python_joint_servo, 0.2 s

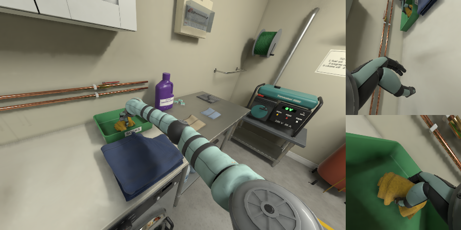R joints 80 38 -51 38 81 -58 24, 757 -265 35, 7 1 -100, 99 12 7, 22, tips 12 23 105, 18 57 106, 3 58 106. L joints 70 95 -48 128 88 -68 36, 495 291 175, 31 30 -90, -79 61 -7, 44, tips 13 -11 104, 17 -68 105, 3 -68 105. Torso joints 215. Base. Head -42 24. Camera 147 -62 485, 60 -61 -51, -66 -74 11
right.servo_j([1.399, 0.664, -0.894, 0.660, 1.410, -1.013, 0.415])
right.gripper.move(0.022)
right.move_thumb(0.012, 0.023, 0.105)
right.move_index(0.018, 0.057, 0.106)
right.move_middle(0.003, 0.058, 0.106)
left.servo_j([1.218, 1.664, -0.831, 2.240, 1.529, -1.192, 0.626])
left.gripper.move(0.044)
left.move_thumb(0.013, -0.011, 0.104)
left.move_index(0.017, -0.068, 0.105)
left.move_middle(0.003, -0.068, 0.105)
torso.move(0.215)
base.move(0.000, 0.000, 0.000)
head.move(-0.733, 0.419)

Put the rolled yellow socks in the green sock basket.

right.servo_j([1.393, 0.661, -0.895, 0.659, 1.403, -1.002, 0.415])
right.gripper.move(0.007)
right.move_thumb(0.013, 0.026, 0.105)
right.move_index(0.017, 0.056, 0.105)
right.move_middle(0.003, 0.056, 0.105)
head.move(-0.732, 0.419)
